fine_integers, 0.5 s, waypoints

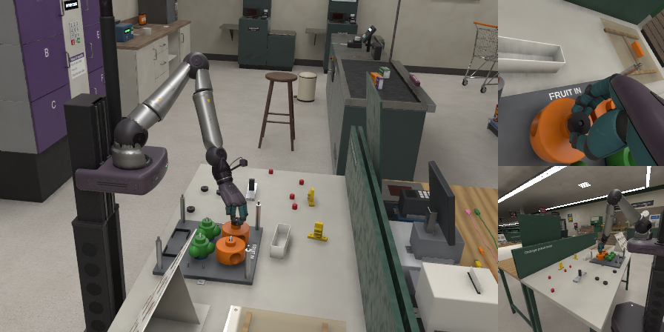R 447 -33 106, 0 0 -100, 68 -73 0, 23, tips 11 28 124, 24 64 125, 7 68 125, -10 42 56, -22 42 51. Base. Camera 647 -1486 964, -10 91 -40, 99 13 4
44668,-3308,10572,-29208,-11551,-78,2348,1116,2750,12366,2409,6385,12471,670,6812,12550,-1010,4248,5627,-2176,4165,5130,0,0,0

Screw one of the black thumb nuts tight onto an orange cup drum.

44557,-3464,10609,-31058,-5049,38,866,2616,5550,11366,2185,5430,12161,545,5189,11941,-1058,4201,5667,-2109,4080,5215,-50,-32,-1
